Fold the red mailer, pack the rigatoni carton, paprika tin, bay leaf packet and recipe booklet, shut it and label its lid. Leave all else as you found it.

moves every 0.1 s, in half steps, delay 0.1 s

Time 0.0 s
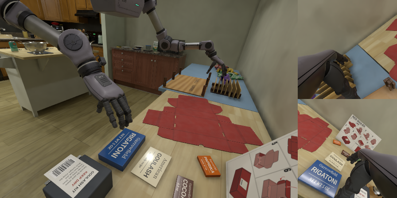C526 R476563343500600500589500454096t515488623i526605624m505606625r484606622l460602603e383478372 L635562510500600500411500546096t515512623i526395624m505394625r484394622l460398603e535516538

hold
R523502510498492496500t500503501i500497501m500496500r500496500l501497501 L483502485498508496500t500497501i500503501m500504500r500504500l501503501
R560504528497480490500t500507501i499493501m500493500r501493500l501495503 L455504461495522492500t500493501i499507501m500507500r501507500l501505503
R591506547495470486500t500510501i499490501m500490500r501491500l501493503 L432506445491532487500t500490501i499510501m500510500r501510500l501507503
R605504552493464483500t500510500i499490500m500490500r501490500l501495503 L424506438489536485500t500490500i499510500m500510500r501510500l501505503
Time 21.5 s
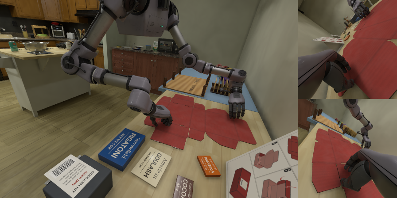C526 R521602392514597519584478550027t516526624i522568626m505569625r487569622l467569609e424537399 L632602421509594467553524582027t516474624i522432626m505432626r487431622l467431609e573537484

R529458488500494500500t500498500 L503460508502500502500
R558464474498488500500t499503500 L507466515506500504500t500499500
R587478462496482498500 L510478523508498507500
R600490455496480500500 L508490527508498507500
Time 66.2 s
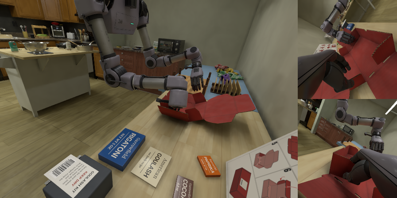C526 R538596417500593536527465590000t515542624i521555625m505554625r489551621l471551609e463551411 L586579463528593477547507588030t515476625i522431625m505430625r487430622l467430609e511549515

hold
L500500500
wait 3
Rt505529486m500491495 L506520494
L513542489t500497500i500501500m500502500r500502500l500502500
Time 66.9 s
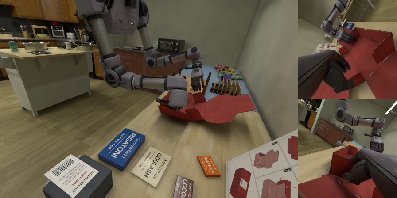C526 R538596417500593536527465590000t515542624i521555625m505554625r489551621l471551609e463551411 L586579463529593477547507588031t515476625i523430625m505430625r487430622l467429609e511549514

L513550485t500494500i500505500m500505500r500505500l501505500
L511540489m500505500r500505500
L505522490t500495500i500505500m500505500r500506500l501504500
L501506490t500496500i500505500m500505500r500506500l501504500
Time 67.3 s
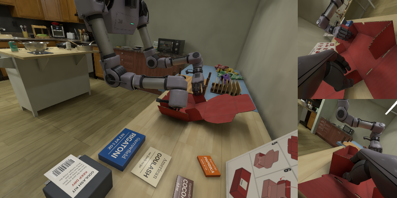C526 R538596417500593536527465590000t515542624i521555625m505554625r489551621l471551609e463551411 L588588461528593477547507588022t515472625i522434625m505434625r488434622l468433609e512548511

L498500494500500498500t500496500i500505500m500505500r501506500l501504500
Lt500495500i500505500m500506500r501506500l501504500
Lt500495500i500505500m500506500r501506500l501504500
Lt500495500i500505500m500506500r501506500l501504500
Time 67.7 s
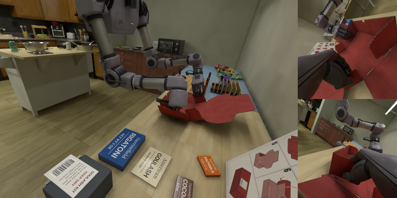C526 R538596417500593536527465590000t515542624i521555625m505554625r489551621l471551609e463551411 L588589459529593477547507588009t515466625i522441625m505441626r488442622l469439609e511549510

Lt500495500i499505500m500506500r501506500l501504500
R500500500 L500498500t500495500i499506500m500505500l501504500
R499498492498500502500 L496498494t500498499i500501499m500501499r500502499l501505500
R497496482494498504500 L491498485500498500500t501487495i500505497m500503498r500504498l501507500
